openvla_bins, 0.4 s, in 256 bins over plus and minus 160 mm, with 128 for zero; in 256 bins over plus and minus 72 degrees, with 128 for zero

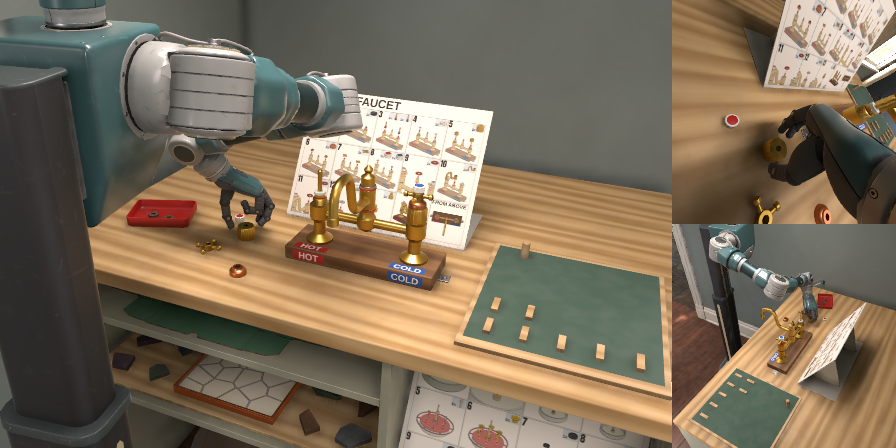R -195 -7 1374, -2 90 44, 93 -15 35, 48, tips 15 15 124, 24 78 126, 6 79 125, -10 40 66, -21 39 60. Base. Camera 1512, 2 -89 -45

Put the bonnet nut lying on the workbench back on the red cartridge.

128 135 131 128 128 128 129 128 128 128 128 128 128 128 128 128 128 128 128 128 128 128 128 128 128
